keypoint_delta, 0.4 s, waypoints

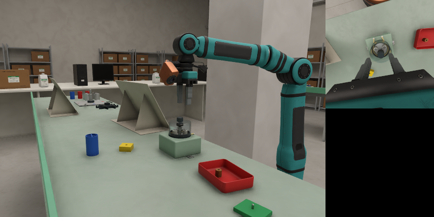R 88 136 948, 0 100 0, 50 0 -87, 50. Camera 1248, 0 17 98, 100 0 0

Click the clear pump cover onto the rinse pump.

R527475515500501500500501500
